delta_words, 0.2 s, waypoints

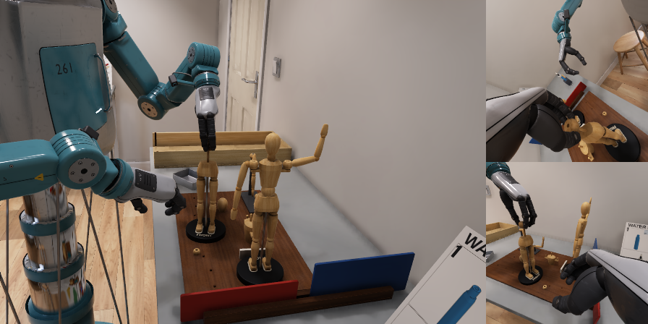R -148 350 623, -11 82 56, 98 0 19, 33, tips 15 23 125, 24 71 126, 6 71 125. L -68 287 847, 13 99 2, -16 0 99, 21, tips 16 -27 124, 23 -63 126, 6 -63 126. Base. Camera 1333, 2 36 93, 100 -6 0

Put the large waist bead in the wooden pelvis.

R away 1 tipaway 0 open 1t500500500i500500500m500500500 L down 7 cw 1 close 15t500490498i499504498m500507497 B500500500
